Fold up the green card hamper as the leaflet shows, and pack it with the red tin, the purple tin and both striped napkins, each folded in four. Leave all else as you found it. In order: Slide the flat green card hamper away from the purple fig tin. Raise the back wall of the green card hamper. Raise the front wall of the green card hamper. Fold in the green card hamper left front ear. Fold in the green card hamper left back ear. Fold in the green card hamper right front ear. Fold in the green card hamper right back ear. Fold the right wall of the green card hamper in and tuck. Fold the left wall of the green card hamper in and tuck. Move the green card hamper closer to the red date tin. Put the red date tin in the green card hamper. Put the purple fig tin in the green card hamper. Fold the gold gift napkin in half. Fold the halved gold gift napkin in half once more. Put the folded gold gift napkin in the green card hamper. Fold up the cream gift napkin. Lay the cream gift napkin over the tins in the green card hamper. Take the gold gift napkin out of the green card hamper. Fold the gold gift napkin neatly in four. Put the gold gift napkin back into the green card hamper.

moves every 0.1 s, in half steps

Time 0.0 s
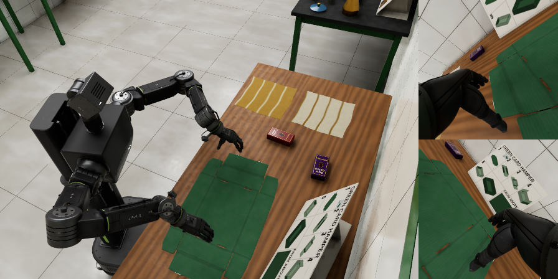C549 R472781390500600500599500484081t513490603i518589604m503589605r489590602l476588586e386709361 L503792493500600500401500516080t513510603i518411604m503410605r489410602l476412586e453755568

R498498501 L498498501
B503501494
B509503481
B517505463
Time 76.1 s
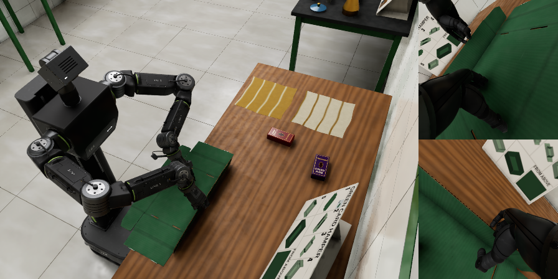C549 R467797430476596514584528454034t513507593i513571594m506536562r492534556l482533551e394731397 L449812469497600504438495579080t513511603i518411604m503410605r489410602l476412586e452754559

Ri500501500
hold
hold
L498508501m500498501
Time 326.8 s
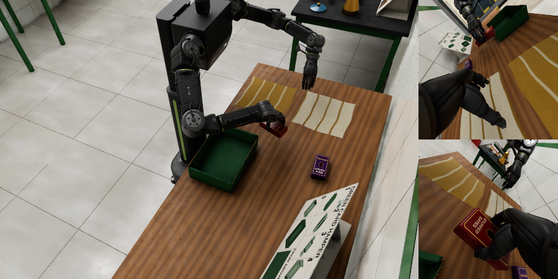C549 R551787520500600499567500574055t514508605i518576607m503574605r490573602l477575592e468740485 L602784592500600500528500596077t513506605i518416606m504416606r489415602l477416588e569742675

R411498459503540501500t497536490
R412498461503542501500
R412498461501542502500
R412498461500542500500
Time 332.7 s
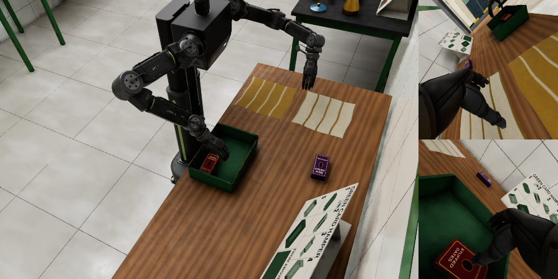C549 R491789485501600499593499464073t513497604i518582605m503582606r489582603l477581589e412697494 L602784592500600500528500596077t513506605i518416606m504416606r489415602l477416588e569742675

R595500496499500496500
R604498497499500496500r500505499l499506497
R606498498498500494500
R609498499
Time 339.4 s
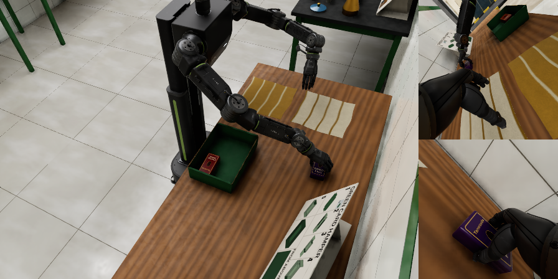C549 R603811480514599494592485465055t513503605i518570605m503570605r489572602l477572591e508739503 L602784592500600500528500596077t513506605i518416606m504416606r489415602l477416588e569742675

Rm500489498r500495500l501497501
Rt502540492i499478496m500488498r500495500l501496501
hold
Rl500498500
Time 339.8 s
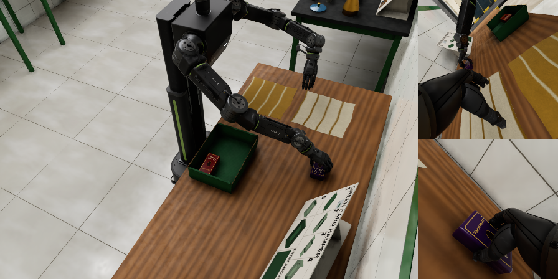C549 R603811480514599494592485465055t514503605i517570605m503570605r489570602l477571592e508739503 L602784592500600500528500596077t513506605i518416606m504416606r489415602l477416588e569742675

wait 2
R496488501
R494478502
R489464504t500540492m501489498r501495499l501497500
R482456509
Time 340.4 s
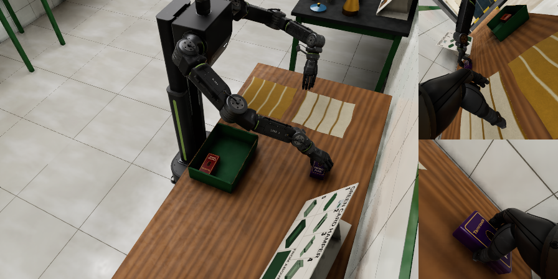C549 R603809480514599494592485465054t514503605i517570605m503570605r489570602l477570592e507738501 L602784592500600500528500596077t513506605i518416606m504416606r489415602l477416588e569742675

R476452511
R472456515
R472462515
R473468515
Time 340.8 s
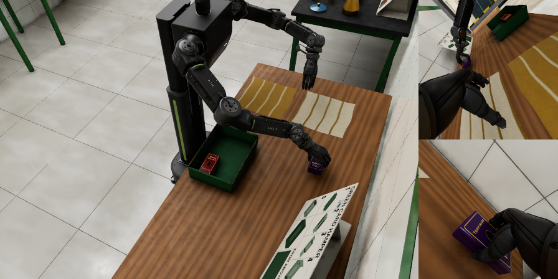C549 R599802482515599494592484465054t514503605i517570605m503570605r490570602l477570591e500736495 L602784592500600500528500596077t513506605i518416606m504416606r489415602l477416588e569742675

R479472512t499540491i501478496r500496500l500497501
R482476509
R488484507
Rt498540491l501498500
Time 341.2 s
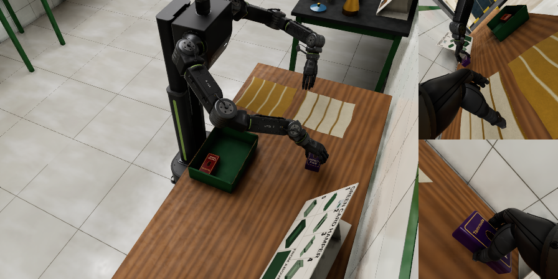C549 R596799483515599494592484465054t514503605i518570605m503570605r489570602l477570592e497734492 L602784592500600500528500596077t513506605i518416606m504416606r489415602l477416588e569742675

hold
R496496501
hold
hold
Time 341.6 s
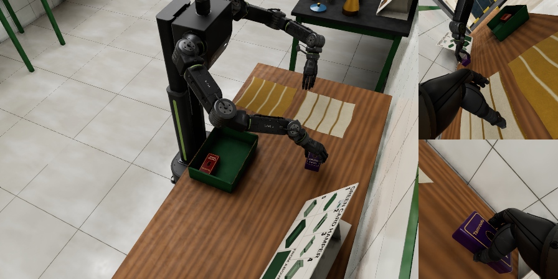C549 R596798483515599494592484465055t512503605i518569605m503570605r489570602l477571591e496734492 L602784592500600500528500596077t513506605i518416606m504416606r489415602l477416588e569742675

R484494502e493492492
R470490499500502500500
R448484499
R432482496500504500500t501540492i499479496
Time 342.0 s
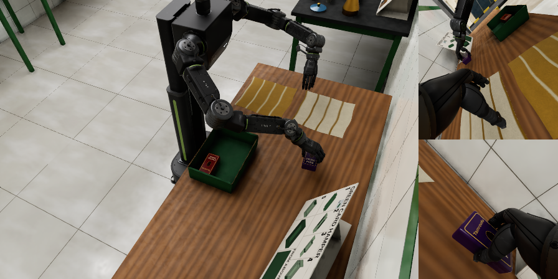C549 R591797483515599494592484464055t512503605i518569605m503570605r489570602l477571591e493733489 L602784592500600500528500596077t513506605i518416606m504416606r489415602l477416588e569742675

R417478496501504502500
R410476494501504502500
R405474494501504502500
R404474494501504502500
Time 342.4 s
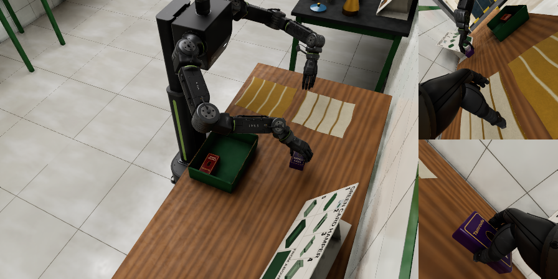C549 R578794482514599494591485462055t512503605i517569605m503570605r489570602l477571591e480731484 L602784592500600500528500596077t513506605i518416606m504416606r489415602l477416588e569742675

R402474495501504502500
R402474495501504502500
R402474495501504502500e416468481
R402474495501506502500e417464485
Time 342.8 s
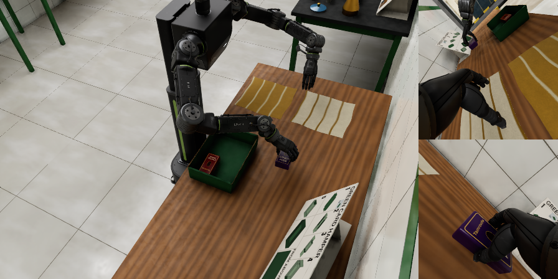C549 R562790481513599493590485460055t512503605i517569605m503570605r489570602l477571591e466727480 L602784592500600500528500596077t513506605i518416606m504416606r489415602l477416588e569742675

R402476495
R402480495t502540492l499497501
R399484494501502502500
R399490494
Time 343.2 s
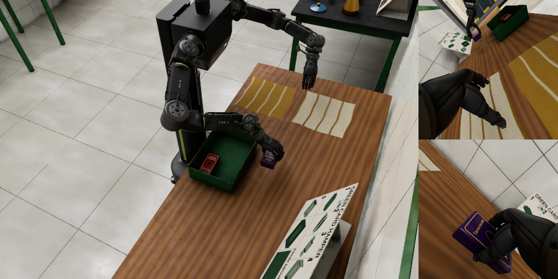C549 R547787480513599493590485458054t513503605i517569605m503570605r489570602l476570592e452722478 L602784592500600500528500596077t513506605i518416606m504416606r489415602l477416588e569742675

R399492494
R401496493l501499500
R401498493
R399498494
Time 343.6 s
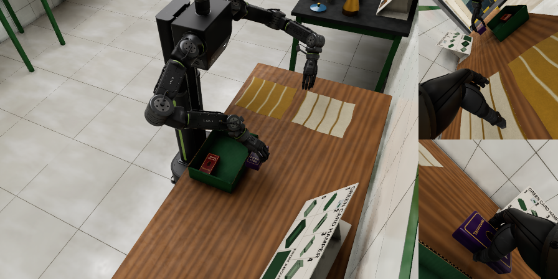C549 R531786479513599493589485458054t513503605i517569605m503570605r489570602l477571592e438715480 L602784592500600500528500596077t513506605i518416606m504416606r489415602l477416588e569742675

R399498494
R400498496
R400498496
R402500495
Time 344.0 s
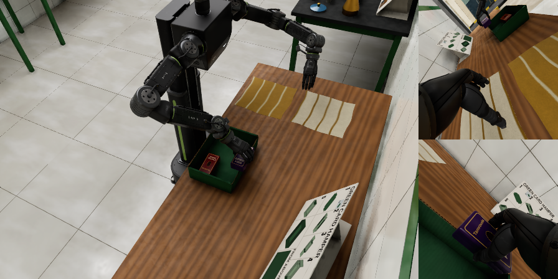C549 R516786477513599493589485458054t513503605i517570605m503570605r489570602l477571592e427707484 L602784592500600500528500596077t513506605i518416606m504416606r489415602l477416588e569742675

R404510494
R410522494
R428546496
R450566498
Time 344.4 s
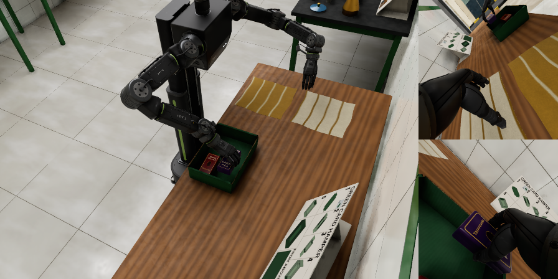C549 R502791476513599493589485458054t513503605i517570605m503570605r489570602l477571592e419701488 L602784592500600500528500596077t513506605i518416606m504416606r489415602l477416588e569742675

R473578502
R488580502
R494572502
R497562503
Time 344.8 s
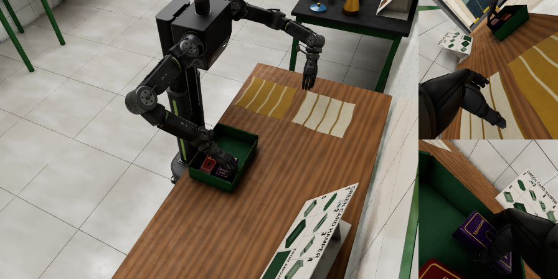C549 R500803476513599494590486458054t513503605i517570605m503570605r489570602l477571592e423707486 L602784592500600500528500596077t513506605i518416606m504416606r489415602l477416588e569742675

R497550503
R497538503
R499524503
hold
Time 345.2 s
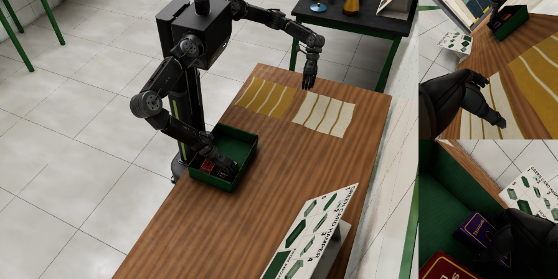C549 R500810476513599494590486458054t513503605i517570605m503570605r489570602l477571592e427711484 L602784592500600500528500596077t513506605i518416606m504416606r489415602l477416588e569742675

hold
hold
hold
Rt500521498i500489499m500495499r500498500l500499500
Rt500499500i500499500m500499500r500499500l500499500
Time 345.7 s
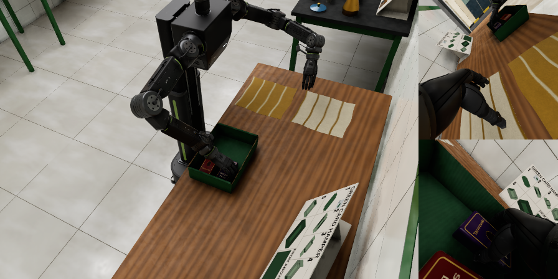C549 R500810476512599494590486458055t513502604i517570605m503570605r489570602l477571592e427711484 L602784592500600500528500596077t513506605i518416606m504416606r489415602l477416588e569742675

R499500503499500498500i500501500m500501500r500501500l500501500
Rt500499500i500502500m500502500r500502500l501500500
Rt500499500i500502500m500503500r500503500l500503500
Ri500503500m500503500r500503500l500502500
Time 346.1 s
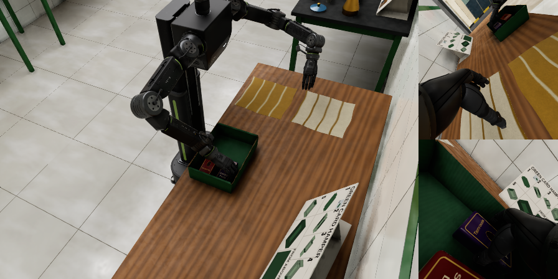C549 R500810476513599493590486458061t513499604i517572605m503572605r489572602l477573592e427711484 L602784592500600500528500596077t513506605i518416606m504416606r489415602l477416588e569742675

Rt500495500i500508500m500508500r500509500l499509498
Rt500497500
Rt500501500
hold
R498492501
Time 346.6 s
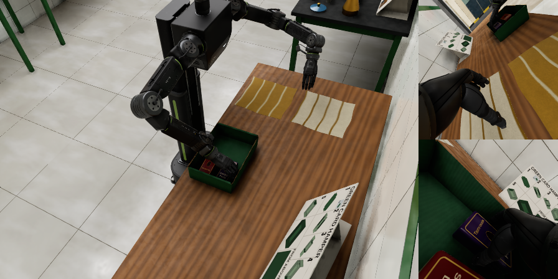C549 R500810476513599493590485458069t513498604i517580605m503580605r489581602l476581590e427711484 L602784592500600500528500596077t513506605i518416606m504416606r489415602l477416588e569742675

R498480501
R498464501
R499450503
R499438503
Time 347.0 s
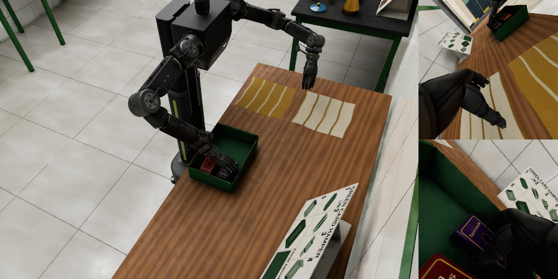C549 R500806476513599493589486458069t513499604i517580605m503580605r489581602l476581590e425709485 L602784592500600500528500596077t513506605i518416606m504416606r489415602l477416588e569742675

R499432503
R501428502e463468521
R501430502
R501436502500500500500
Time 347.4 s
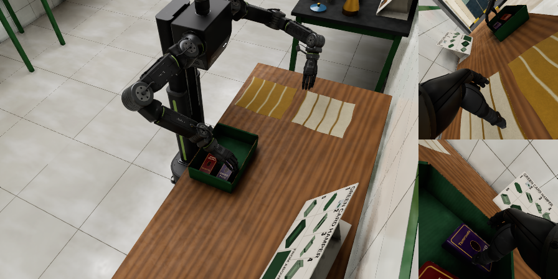C549 R500795476513599493589486458069t513499604i517580605m503580605r489581602l476581590e419703488 L602784592500600500528500596077t513506605i518416606m504416606r489415602l477416588e569742675

R498444501
R498454501
R499462503
R499474503
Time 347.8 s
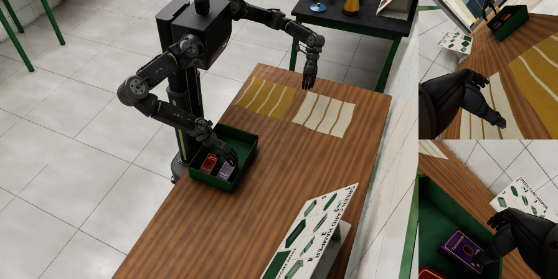C549 R500787476513599493589486458069t513499604i517580605m503580605r489581602l476581590e416699490 L602784592500600500528500596077t513506605i518416606m504416606r489415602l477416588e569742675

R499484503
hold
hold
hold
hold
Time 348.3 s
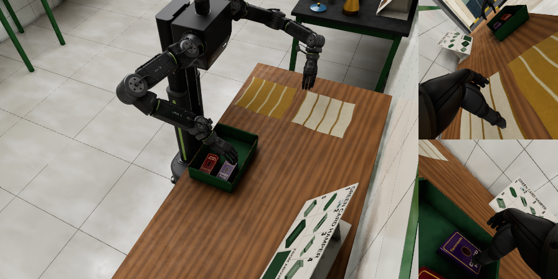C549 R500785476513599493589486458069t513499604i517580605m503580605r489581602l476581590e415698491 L602784592500600500528500596077t513506605i518416606m504416606r489415602l477416588e569742675

hold
hold
R501500502
hold
hold
R500498500
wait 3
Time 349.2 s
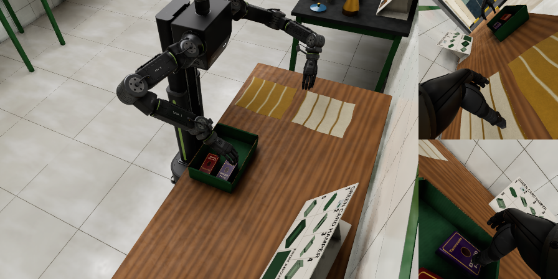C549 R500785476513599493589486458069t513499604i517580605m503580605r489581602l476581590e416698491 L602784592500600500528500596077t513506605i518416606m504416606r489415602l477416588e569742675

B497502500
B488509500
B477518500
B466526501
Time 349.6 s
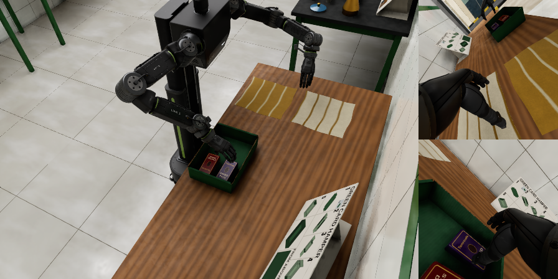C549 R497786483512599494589486458069t513499604i517580605m503580605r489581602l476581590e413698496 L599784598500600501528499596077t513506605i518416606m504416606r489415602l477416588e567742680

B457532501
B453535501
B454535500
B459532500
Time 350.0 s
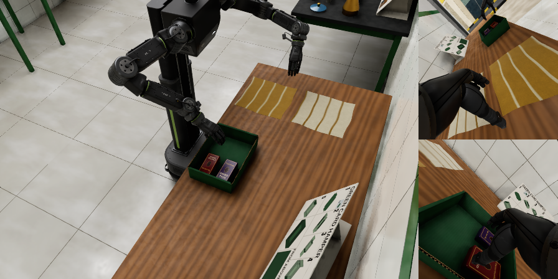C549 R486785506513599493590485458069t513499604i517580605m503580605r489581602l476581590e403698517 L587783622501600500528500596077t513506605i518416606m504416606r489415602l477416588e556742701

B466526500
B477517501
B489508500
hold
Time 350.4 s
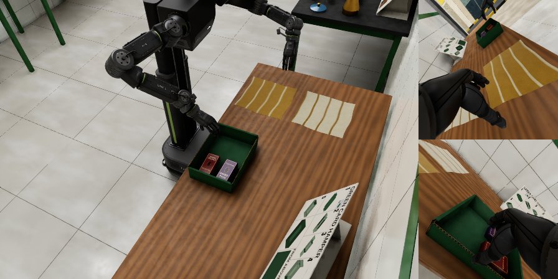C549 R482785516513599493590485458069t513499604i517580605m503580605r489581602l476581590e398698529 L583783632501600500528500596077t513506605i518416606m504416606r489415602l477416588e551742713

hold
hold
hold
hold
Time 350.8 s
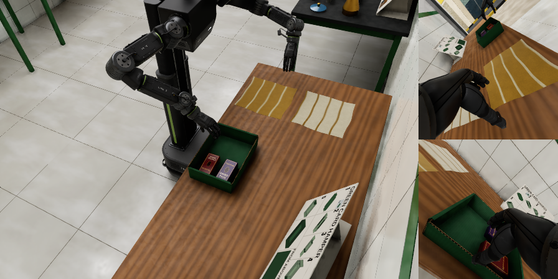C549 R482785514513599493590486458069t513499604i517580605m503580605r489581602l476581590e397698529 L583784630500600500528500596077t513506605i518416606m504416606r489415602l477416588e551742713

hold
hold
hold
hold
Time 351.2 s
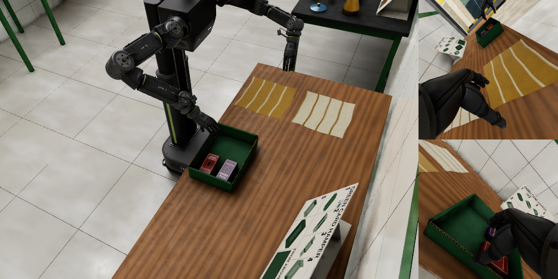C549 R482785514513599493590486458069t513499604i517580605m503580605r489581602l476581590e397698529 L583784630500600500528500596077t513506605i518416606m504416606r489415602l477416588e551742713

hold
hold
R506498515500496500500t500506500i500495500m500495500r500495500l501496502 L499502498t500496500i500504500m500504500r500505500l500504502
R516498530501490502500t500511500i500489500m500490500r500490500l501490502 L500508494500502500500t500490500i500510500m500510500r500511500l500509504
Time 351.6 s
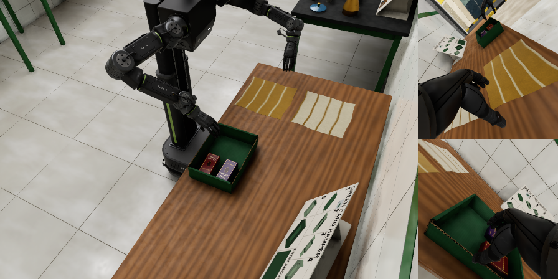C549 R483785515513599493590486459063t513502604i517577605m503577605r489578602l477578591e397698529 L583784630500600500528500596072t513503605i518419606m504418606r489418602l477418589e551742713

R528498551501482502500t500506500i500498500m500495500r500494500l500492502 L502512489t500489500i500510500m500511500r500512500l500510503
R537498569500476504500t500511500i500495500m500497500r500494500 L502514489500504500500t500491499i500509499m500511499r500511500l500510502
R549496588500470504500t500501500i500498500m500498500r500498500l500498500 L503516486t500492500i500503500m500505500r500505500l500505500
R553496600501466504500t500503500i500496500m500495500r500495500 L501516487500504500500t500496500i500504500m500505500r500504500l500503500
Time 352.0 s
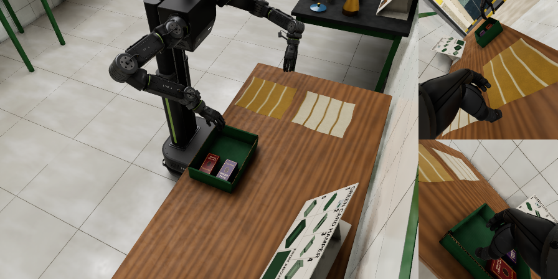C549 R489785526511599495595488471049t513510605i517571605m503571605r489571602l477571592e401700526 L584786628500600500530500595049t513491605i518429606m504430605r489430602l477430592e551743710

R558496606501462504500t500505500i500498500m500498500l500498500 L502518482500504500500t500499500i500501500m499500500
R559498608501462504500t501520497i500490499m500495499 L502520482500504500500t500495500i500504500m500502500
R561496609501462504500t500502500i500499500m500499500 L503522480500504500500t500499500i500502500m500502500
R559496610501462504500t499494500i501500500m500499500 L503522480499504498500t500496500i500502500
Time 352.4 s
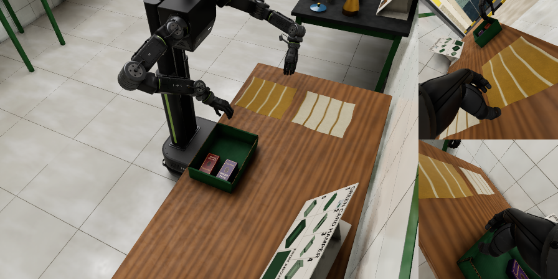C549 R499785543510600498599490491035t513519604i517566605m503567605r489568602l477569592e408707522 L584790625500600500532500595043t513488605i518432606m504432605r489432602l477431592e552745706

R559496610502460506500i500503500 L504522481499504498500t500501500
R559496610502460506500t500495500 L503520480499506498500
R559496610501460504500 L504520481
R559496610501462504500e600566487 L503520480500506500500
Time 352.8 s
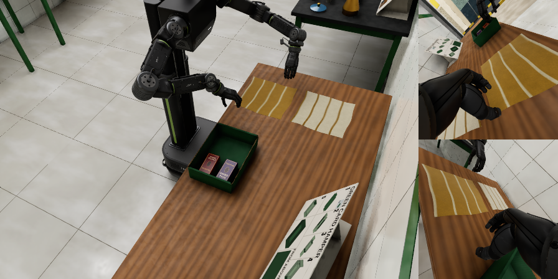C549 R508785560507600500599493512044t513512604i517568605m503568605r489568602l477569592e420718519 L585793621500600500535500594043t513489605i518433606m504433605r489432602l477431592e552746702

R559500610500462504500 L504522481
R558506611500462504500 L503522480498504501500
R554512612499460503500 L503522480498504501500
R550516614499460503500 L503522480500504500500
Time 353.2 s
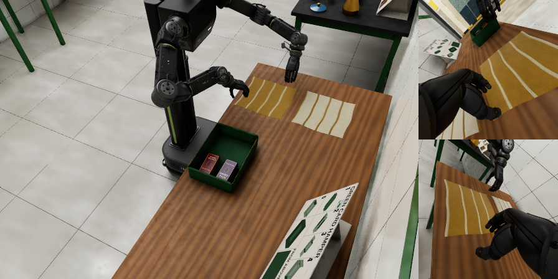C549 R518786577504600501594496533044t513512604i517568605m503568605r489568602l477569592e438728518 L586797618500600500537500593043t513489605i518433606m504433605r489432602l477431592e552748698

R548520614499460503500 L503522480500506500500
R548522612498462501500 L501522480
R548522612498462501500 L502522482500504500500
R548522612498462501500e617534547 L502522484499504498500
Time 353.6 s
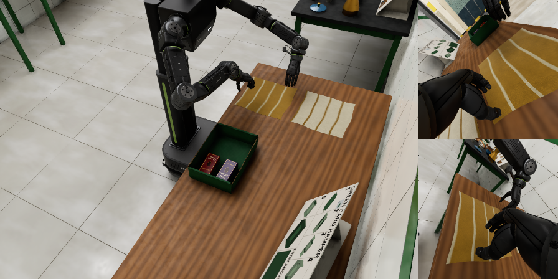C549 R526790595503600501585497552044t513512604i517568605m503568605r489568602l477569592e456737523 L587801615499600500539500592043t513489605i518433606m504433605r489432602l477431592e552749693

R548522612499460503500 L501524487
R548522612499460503500 L500524489
R548522612499460503500 L499526492500502500500
R548522612500462500500 L500524494
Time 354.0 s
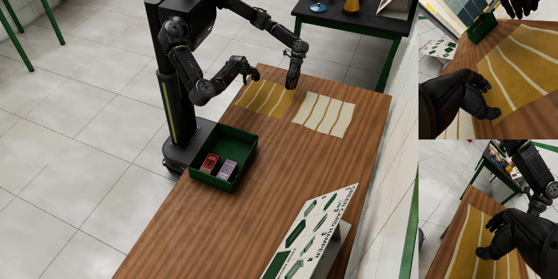C549 R534793613500600500572500570044t513512604i517568605m503568605r489568602l477569592e475741532 L587805613500600500541500591043t513489605i518433606m504433605r489432602l477431592e552750689

R547526611500462500500 L499522496
R545534605500464500500 L497520499
R540544592500470500500 L497518499
R532554578500474500500 L498518501
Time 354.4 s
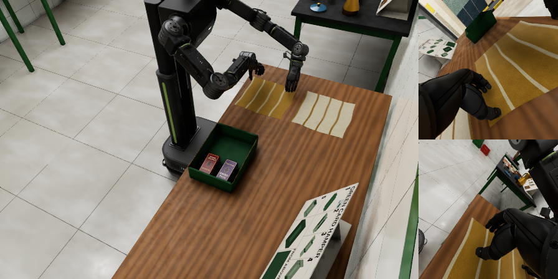C549 R541799629500600500557500582044t513512604i517568605m503568605r489568602l477569592e489744545 L587809612500600500541500591043t513489605i518433606m504433605r489432602l477431592e551751687

R523560560500482500500 L498516501
R517560543499486498500 L496512501
R509554524501492497500 L496510500
R504546511 L497508499
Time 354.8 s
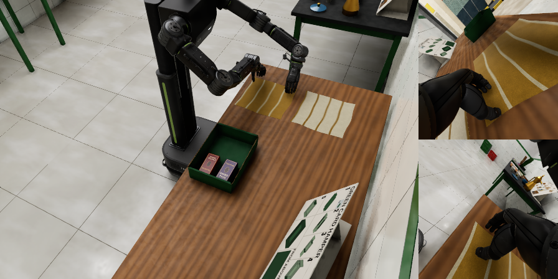C549 R544809636500600499550501586044t513512604i517568605m503568605r489568602l477569592e494747554 L587811613500600500541500591043t513489605i518433606m504433605r489432602l477431592e551752686

R500532504 L497508499
R498520501 L497508499
R497512499 L497506499
R497508499 L497506499
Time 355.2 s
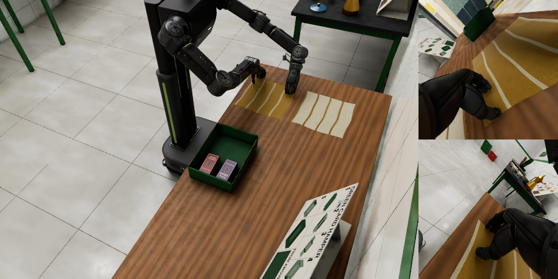C549 R544812636500600500550500587044t513512604i517568605m503568605r489568602l477569592e494749556 L587812612500600500541500591043t513489605i518433606m504433605r489432602l477431592e550752685

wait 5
Lt499499500m500499500
R497498499
hold
hold
R497500499 L498500501
R497502499 L498502501
hold
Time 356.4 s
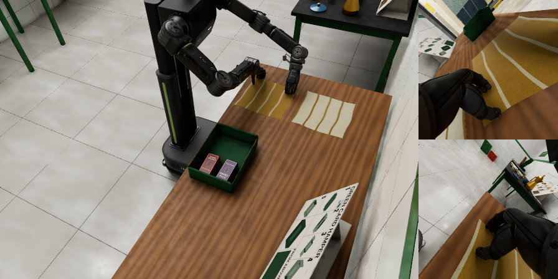C549 R544813636500600500550500586044t513512604i517568605m503568605r489568602l477569592e493750556 L587813612500600500541500591043t513489605i518433606m504432605r489432602l477431592e550752685

Lt500500499
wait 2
Rt500505500i500495500m500495500r500495500l500496500 Lt500495500i500505500m500505500r500505500l500504500
hold
Rt500505500m500495500r500495500l500496500 Li500505500m500505500r500505500l500504500
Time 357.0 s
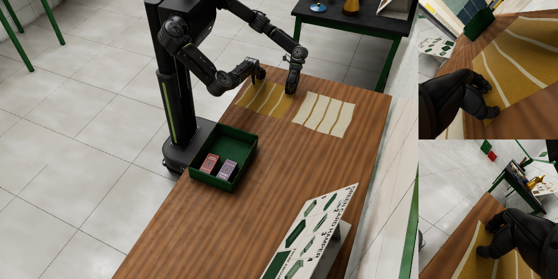C549 R544813636500600500550500586036t513515604i517564605m503564605r489563602l477566592e493750556 L587813612500600500541501591036t513485604i518436606m504436605r489436602l477434592e550752685

Rt500504500i500496500m500495500r500495500l500496500 Lt500496501i500506500m500505500r500505500l500504500
Rt500504500i500496500m500495500r500495500l500496500 Li500506500m500505500r500505500l500504500
Rt500504500i500496500m500495500r500495500l500496500 Lt500496500i500506500m500505500r500505500l500504500
Rt500504500i500496500m500495500r500495500l500495500 Lt500495500i500506500m500505500r500505500l500505500
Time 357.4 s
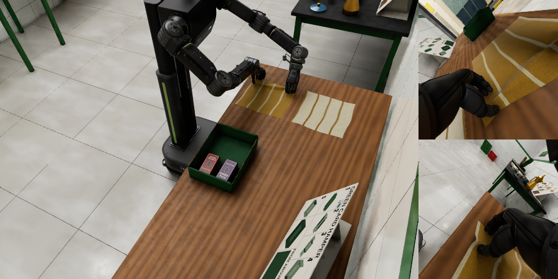C549 R544813636500600500550500586029t513518604i517559605m503558605r489557602l477561592e493750556 L587813612500600500541500591028t513483605i518442606m504442605r489442602l477439592e550752685

Rt500504500i500496500m500495500r500495500l500495500 Lt500494500i500506500m500505500r500505500
Rt500504500i500496500m500495500r500494500l500495500 Li500506500m500505500r500505500l500505500
Rt500505500i500496500m500495500r500494500l500495500 Lt499494500i500507500m500505500r500505500l500505500
Rt500505500i501496500m500495500r500494500l500495500 Lt499494500i500507500m500505500r500505500l500505500
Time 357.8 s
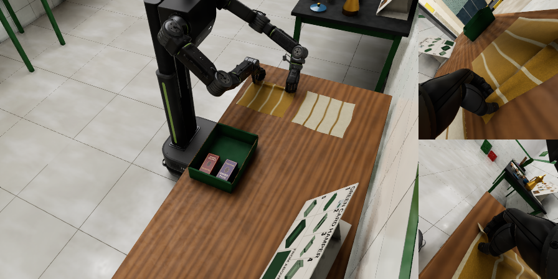C549 R544813636500600500550500586019t512522605i517554605m503552605r489550602l477555592e493750556 L587813612500600500541500591016t513477605i518449606m504449605r489449602l477445592e550752685

Rt500505500i501496500m500495500r500494500l500495500 Lt500493499i500507499m500505500r500505500l500505500
Rt500505500i500496500m500495500r500494500l500495500 Lt500493499i500507499m500505500r500505500l500505500
Rt500505500i500496500m500495500r500494500l500494500 Lt500494499i500506499m500505500r500505500l500505500
Rt500506500i500496500m500494500r500494500l500494500 Li500505500m500505500r500505500l500505500
